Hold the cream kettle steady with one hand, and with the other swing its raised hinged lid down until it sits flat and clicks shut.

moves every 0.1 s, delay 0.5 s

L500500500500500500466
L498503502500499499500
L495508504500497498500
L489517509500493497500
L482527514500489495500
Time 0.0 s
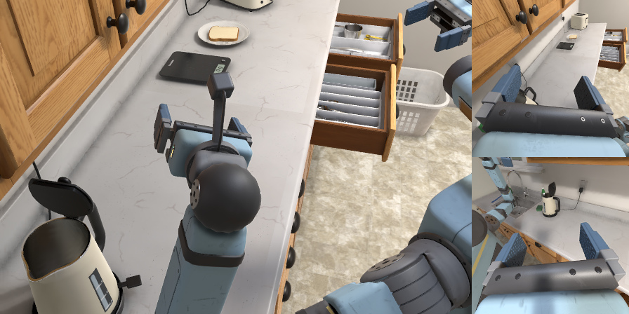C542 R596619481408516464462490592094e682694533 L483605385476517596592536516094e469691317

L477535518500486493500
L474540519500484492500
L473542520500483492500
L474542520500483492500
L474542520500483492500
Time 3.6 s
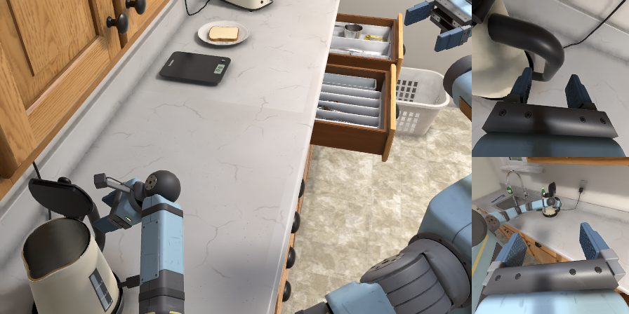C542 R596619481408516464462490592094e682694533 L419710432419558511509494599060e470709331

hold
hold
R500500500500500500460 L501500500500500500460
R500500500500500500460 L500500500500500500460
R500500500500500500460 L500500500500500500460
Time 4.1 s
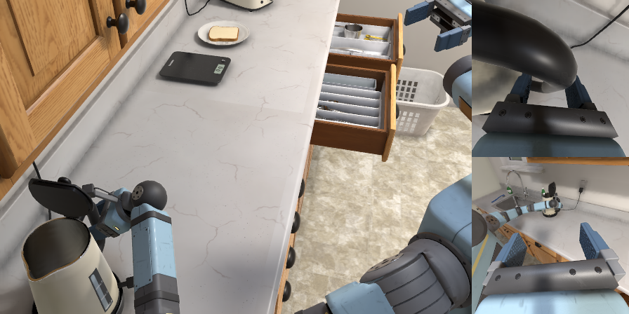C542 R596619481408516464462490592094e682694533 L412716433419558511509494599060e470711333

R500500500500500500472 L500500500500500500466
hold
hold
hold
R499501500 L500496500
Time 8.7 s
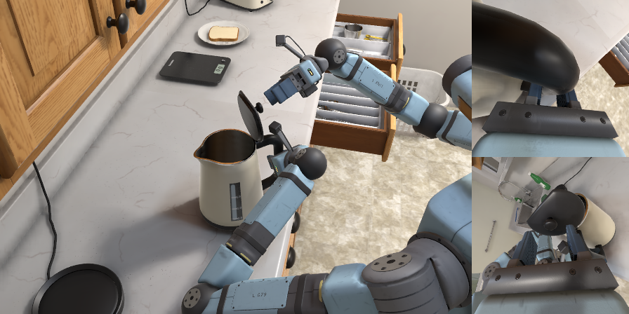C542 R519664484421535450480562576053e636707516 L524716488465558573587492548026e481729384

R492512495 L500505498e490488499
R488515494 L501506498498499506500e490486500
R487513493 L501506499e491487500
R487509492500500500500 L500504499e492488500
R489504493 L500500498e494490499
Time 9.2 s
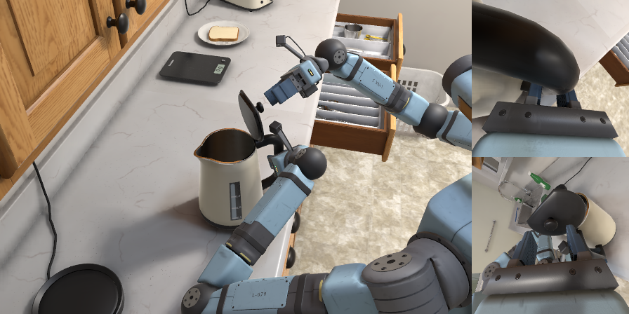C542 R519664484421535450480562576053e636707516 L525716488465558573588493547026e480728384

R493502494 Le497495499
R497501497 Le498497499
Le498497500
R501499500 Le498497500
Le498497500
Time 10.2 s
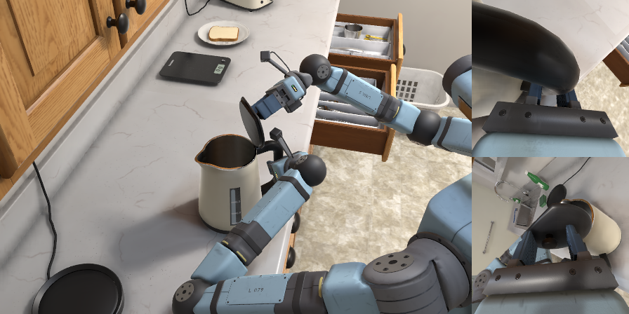C542 R510672480421535450480562576053e631709512 L524721488464558573588495548026e476722383

Le498497500
R500501500500500500497 Le498497500
Le498497500
Le498497500
R498501499501502499500 Le498497500
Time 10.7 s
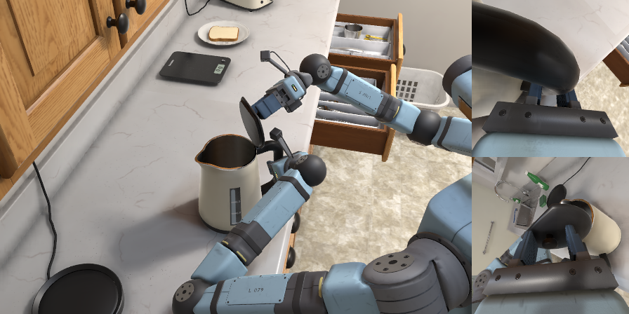C542 R510672480421535450480562576040e631709512 L524721488464558573588495548026e476722383

R495501498502504497500 Le498497500
R489501497504507495500 Le498497500
R485502496506509494500 Le498497500
R482505494508511493500 Le498497500
R480507494510512492500 Le498497500
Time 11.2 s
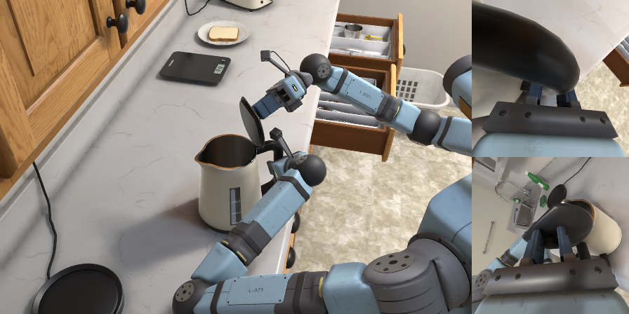C542 R510671479421535450480562576026e631709512 L524721488464558573588495548026e476722383

R480510494512512491500 Le498497500
R481512494513511492500 Le498497500
R482514495514510493500 Le498497500
R484515495515509493500 Le498497500
R486517496516508493500 Le498496500
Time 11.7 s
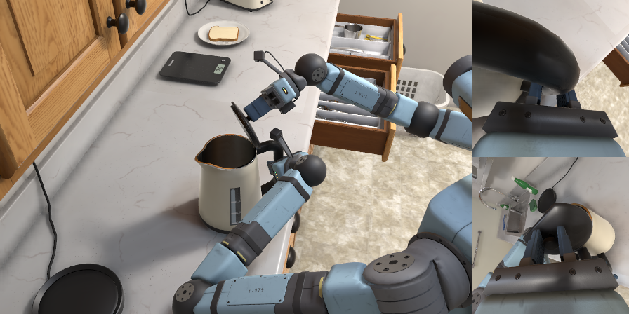C542 R504672477418546465496557582026e626701512 L524721488464557573588495548026e476722383

R488518496517506494500 Le498497500
R490517497516504495500 Le498497500
R492517498515503495500 Le498496500
R495515498512502496500 Le498497500
R497513499509501497500 Le498497500
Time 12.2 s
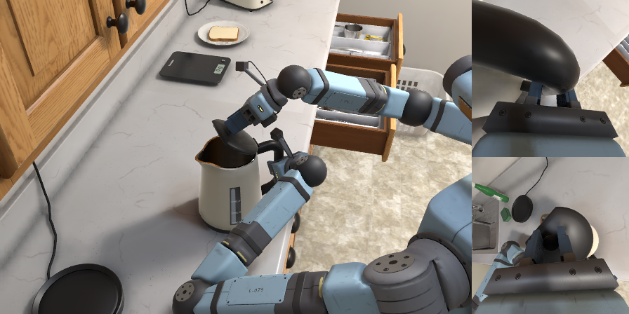C542 R493678474422563494520534592026e616688507 L525721488464557573588495548026e476722383

R499515500 Le498497501
R500518501502500499500 Le498497501
R499522501 Le498497501
R498526501 Le498497501
Le497496501
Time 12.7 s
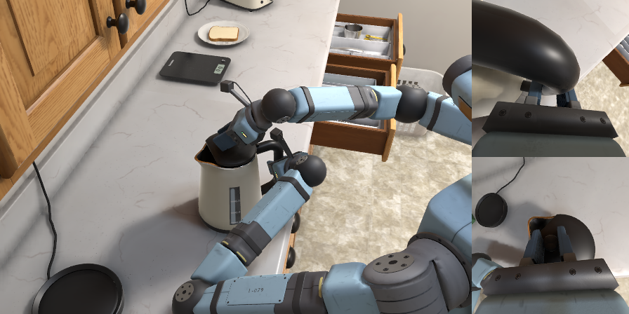C542 R488687472429568518529505595026e609681502 L524721488464557574588494547026e476722383

Le497496501
R496522502 Le497496501
R496518502 Le497496501
R496513502 Le497496501
R496509502 Le497496501
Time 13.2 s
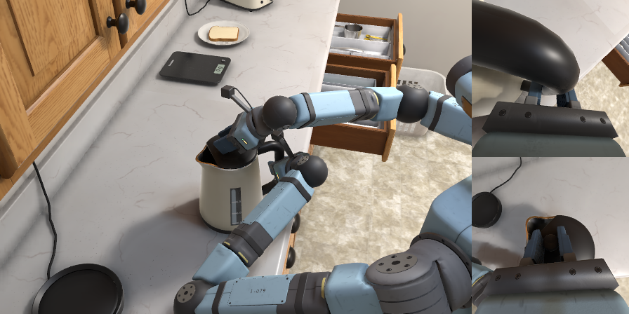C542 R488688471428566523530498596026e609681502 L525721487464557573588494548026e476723383

R496508502 Le497495500
Le497495500
Le498496500
Le498496500
Le498496500
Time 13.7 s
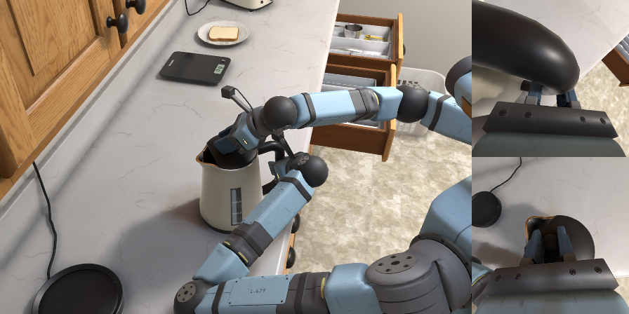C542 R488688471429566523529498596026e609680502 L525721487464557573588494548026e476723383

Le498496500
R499508500498500499523 Le498496500
L499498499497500503500e497496502
hold
R499508501
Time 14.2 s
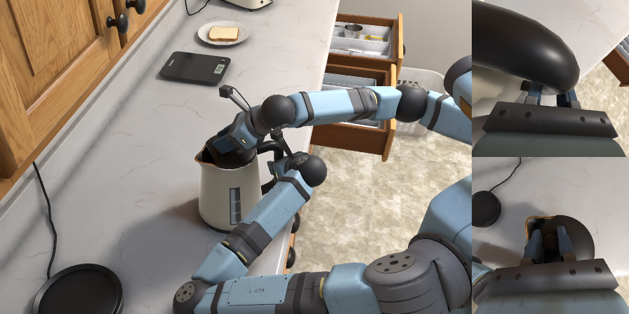C542 R488688472429567523529498596026e609680501 L525721487464557573588494548026e476723383

hold
hold
R499506499
R500501499
R501494499
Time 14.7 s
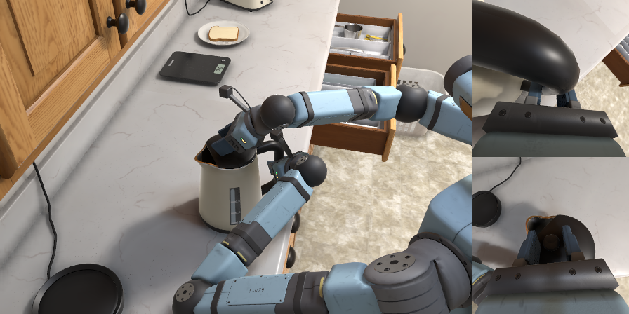C542 R488688472429567523529498596049e609680501 L525721487464558573588494548026e476722383

R504480498 L500492500
R510466496 L501485499e496493505
R520460493 L500474497499499505500e494488507
R528460491 L495466495499498507500e492484508
R532462490 L485469491499496507500e489483498
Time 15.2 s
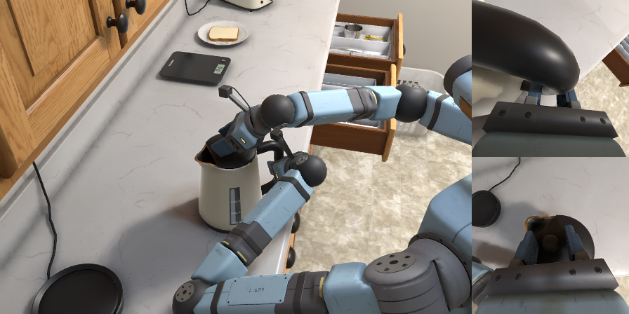C542 R488688472430568523529498596049e609680501 L524721487464558573588494548026e476722383

R534464489 L472479485499494506500e486485485
R536468487 L460489480498490505500e485487473
R538472486 L454494476498488505500e486488467
R540477487 L452496475498488506500e486487463
R538484489 L453497475498488506500e488487464
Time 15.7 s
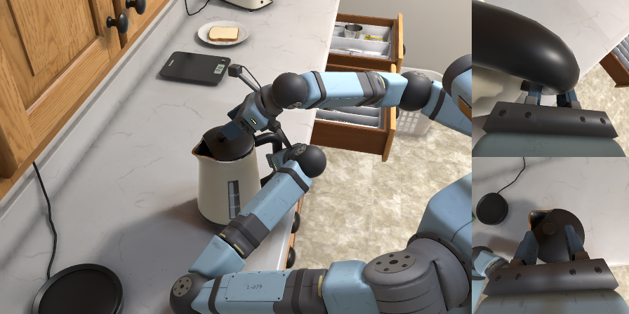C542 R497669469430568522529500596049e613670506 L522710487463558572587494550026e474717384

R528489492 L452496475497487506500e490486466
R517494494 L452497474497487506500e491486466
R508498497 L451497474497488505500e493486467
L452497475497488505500e495485470
L453496475496487505500e496484474
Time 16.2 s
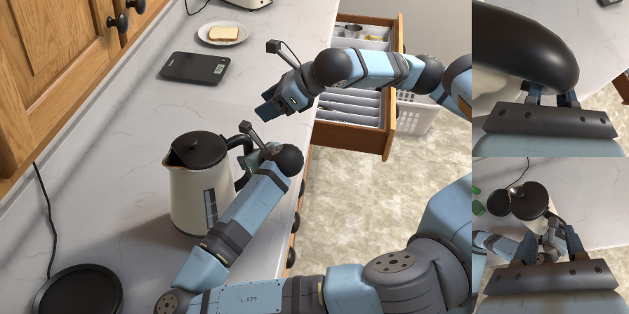C542 R517654462430568522529500596049e620664512 L499707476450558564575493565026e467711365

L453496474496487505500
L453496474496487505500
L453496474495487505500
L454497474495488504500
L454496474496488504500
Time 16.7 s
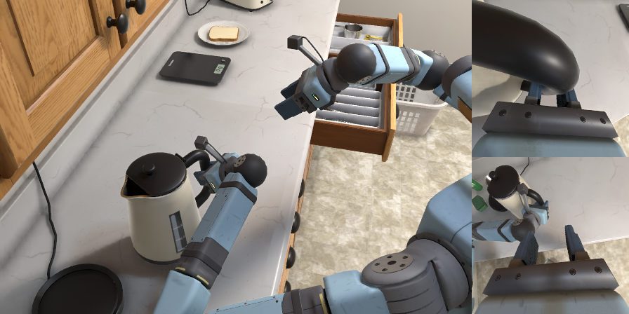C542 R523652461430568522529500596049e621663513 L471707463436557552558492581026e465703347

L454496474496487504500
L454496474495487503500
L455497475495488503500
L456497475495488503500
L463496478494489503500e499494498
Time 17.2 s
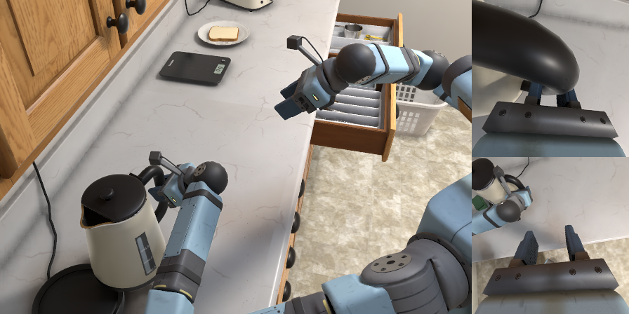C542 R523652461430568521529500596049e621663513 L444707449425556536538492592026e465696334

L472497483494491502500
L484500490
L495504495495498502500
L500502497
hold
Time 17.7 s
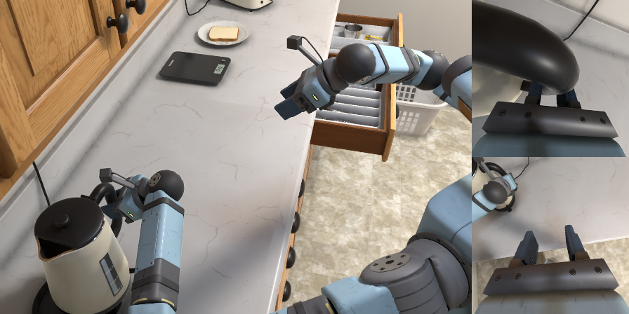C542 R523652461430568522529500596049e621663513 L418708436419555518516491598026e465692329

L503495500493500501500
L503496500493500500500
L503496499494500500500
hold
R502499499 L502496499494500501500
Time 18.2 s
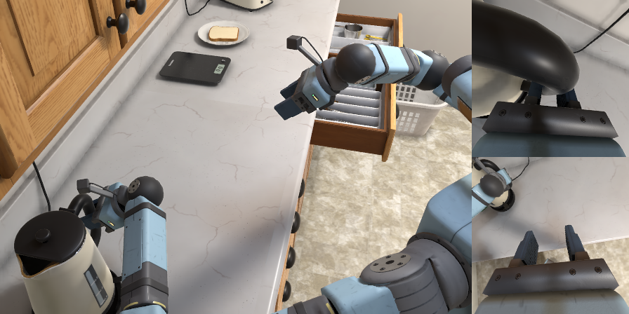C542 R523652461430568522529500596049e621663513 L411710432418555513509491599026e466692328

L502496499
L503495499494500502500
hold
hold
L502496499495500501500
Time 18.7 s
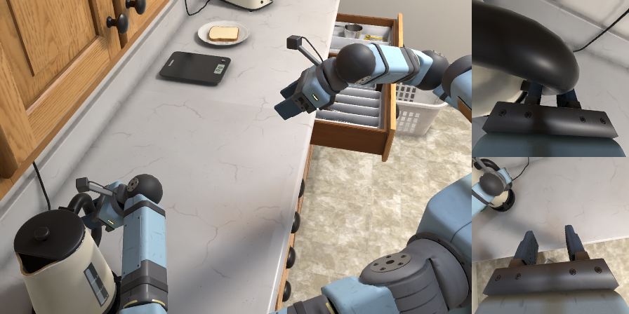C542 R523652461430568522529500596049e621663513 L411710432419557512509493599026e465693329

hold
R503499500
hold
hold
hold
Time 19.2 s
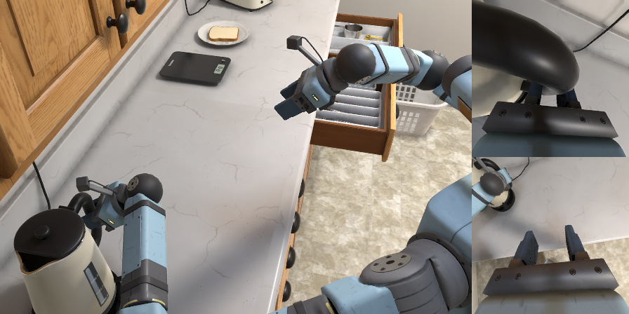C542 R523652461430568522529500596049e621663513 L411710433419558511509494599026e465693329

L502500499
L502504499
L502507499
L503508498
R502499500 L503507499
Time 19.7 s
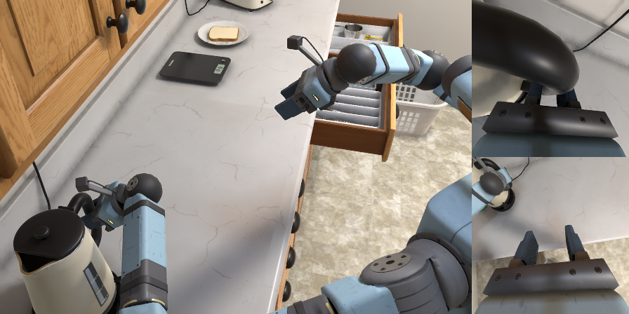C542 R523652461430568522529500596049e621663513 L411710433419558511509494599026e465693329

L502505499494500501500
L502501499
hold
hold
hold
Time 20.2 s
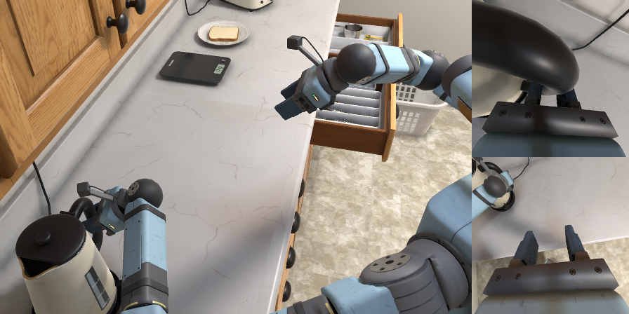C542 R523652461430568522529500596049e621663513 L411715433419558511509494599026e466694329

L501501499501500499534
hold
hold
hold
hold
